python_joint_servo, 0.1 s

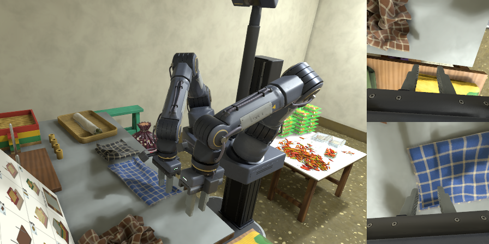R joints -44 65 -9 69 -9 60 44, 473 134 817, -1 -2 -100, 1 -100 1, 36. L joints 32 32 29 81 -37 67 -84, 527 362 913, 9 0 -100, -100 0 -9, 34. Torso joints 446. Base. Camera 904 759 1390, -57 -72 -39, -80 59 7
right.servo_j([-0.766, 1.137, -0.161, 1.212, -0.152, 1.039, 0.762])
right.gripper.move(0.036)
left.servo_j([0.563, 0.551, 0.513, 1.422, -0.652, 1.163, -1.471])
left.gripper.move(0.034)
torso.move(0.446)
base.move(0.000, 0.000, 0.000)

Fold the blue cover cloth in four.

right.servo_j([-0.758, 1.160, -0.162, 1.219, -0.153, 1.004, 0.763])
